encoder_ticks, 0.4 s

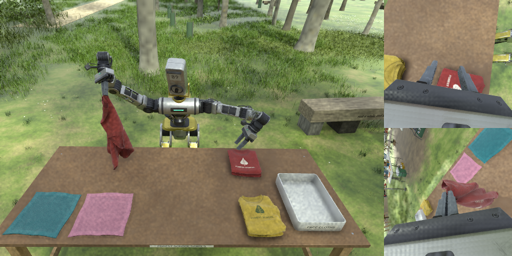R joints 151 45 -97 53 -76 98 49, 473 -370 1269, 71 13 -69, -37 -76 -53, 2. L joints 102 56 -75 57 -62 106 -77, 509 357 969, 8 -57 -82, -100 -2 -8, 51. Torso joints 226. Base. Camera 1615 49 1803, -84 3 -54, 2 100 2
3764,2555,945,2649,1180,3165,2606,2,3207,2680,1199,2694,1340,3249,1170,51,226,0,0,2048

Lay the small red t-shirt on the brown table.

3755,2568,937,2694,1187,3156,2829,0,3207,2680,1199,2693,1340,3249,1170,51,225,0,0,2048
